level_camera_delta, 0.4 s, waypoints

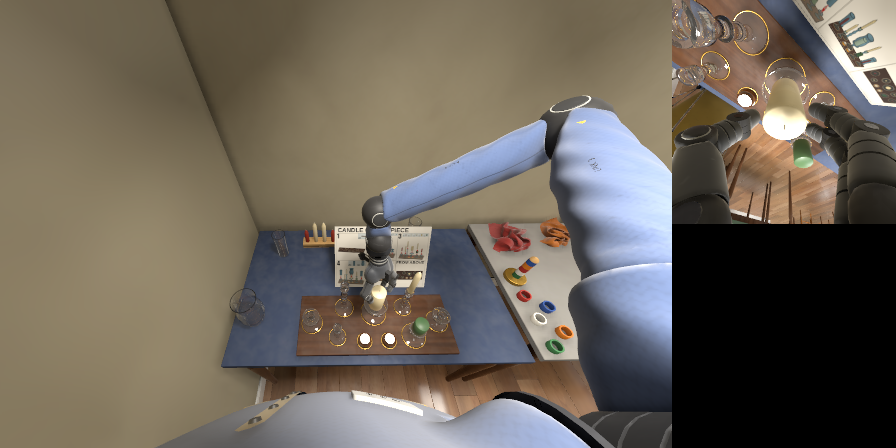R 154 779 374, 11 98 -15, 78 1 63, 62, tips 0 -43 177, 15 42 178, -15 42 178. Base. Camera 988, 0 74 68, 100 0 0

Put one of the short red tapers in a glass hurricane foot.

R500466500499500499501t500499500i500501500m500500500 B500500500
